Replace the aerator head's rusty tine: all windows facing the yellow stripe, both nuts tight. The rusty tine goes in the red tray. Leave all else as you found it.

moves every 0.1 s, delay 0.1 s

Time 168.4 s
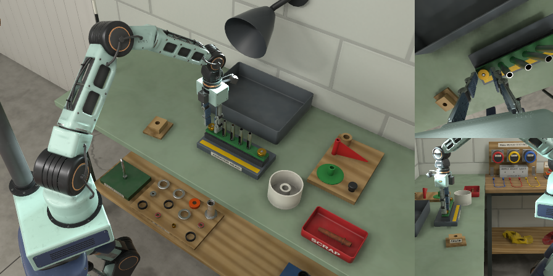C545 R502780546500600500571500430038e436666508

R500500500500442500500
R500500500500441500500
R500500500500442499500
R500500501500443500500
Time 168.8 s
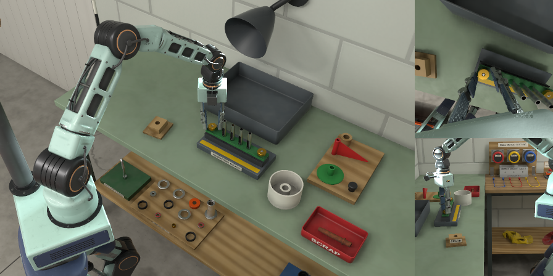C545 R502780546500600500600500507039e442663503

R499500500499441500500
R500500500500441500500
R500500500500442500500
R501500500500441500500
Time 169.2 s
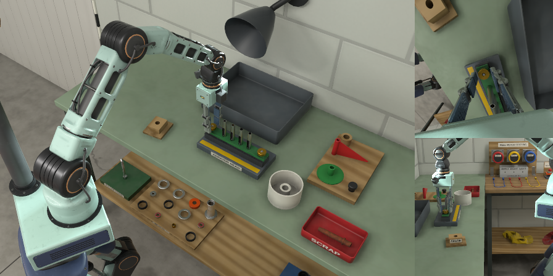C545 R502780546500600500558500581038e447662498

R500500500500441500500e516500485
R500499500500441500500
R500500500500442500500
R500500500499441500500
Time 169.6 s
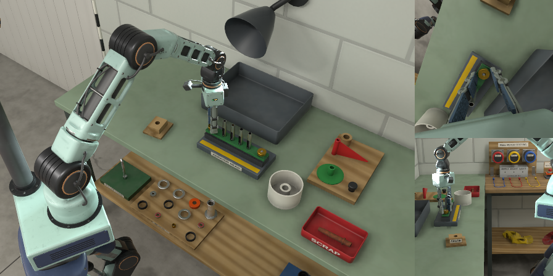C545 R502780546500600500473500596038e453661492

R500500500499442500500
R500500500500441500500
R500501500500441500500
R500501500500442500500
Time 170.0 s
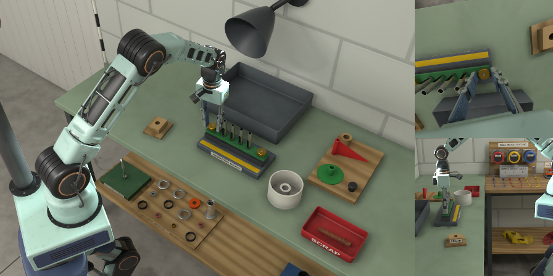C545 R502779546500600500408500540038e459662487

R500500500500442500500
R500500499500442500500
R500500500500442500500
R500500500500442500500
